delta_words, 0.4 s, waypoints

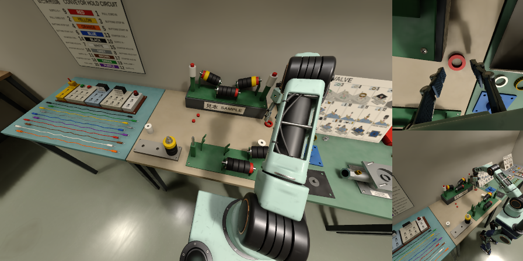R 459 594 538, 3 99 -15, 98 0 21, 62. Base. Camera 657, 0 80 59, 100 0 0

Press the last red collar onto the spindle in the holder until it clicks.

R down 37 near 4 tipaway 0 open 1 B500500500
